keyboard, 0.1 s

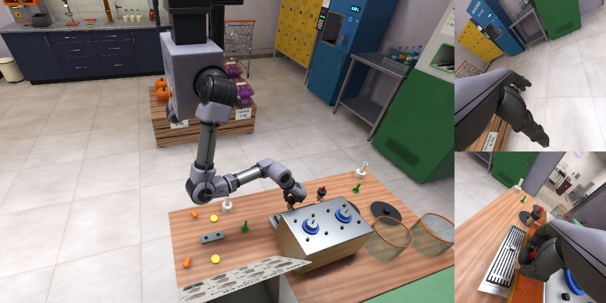R 326 836 670, -1 100 1, 98 1 18, 33, tips 15 23 124, 23 71 125, 5 71 125, -11 40 58, -27 38 53. L 73 745 1314, 0 100 0, -65 0 -76, 96, tips 15 12 123, 26 -105 124, 5 -106 125, -16 -106 122, -40 -102 103. Base. Camera 1038, 2 64 77, 100 -3 0

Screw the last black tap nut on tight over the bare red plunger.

R> s1 k1 e12 x15
